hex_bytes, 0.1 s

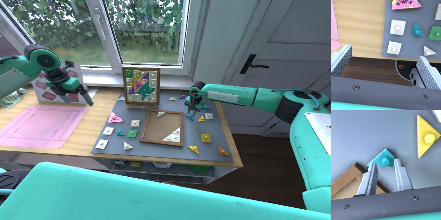R 180 589 482, 0 100 0, 80 0 -60, 28. L -413 373 377, 0 100 0, 99 0 -15, 110. Base. Head 9 49. Camera 1401, 0 75 66, 100 0 0

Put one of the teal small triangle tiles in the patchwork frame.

7F97FF844800800800BDD800800800800800800000800800800800800
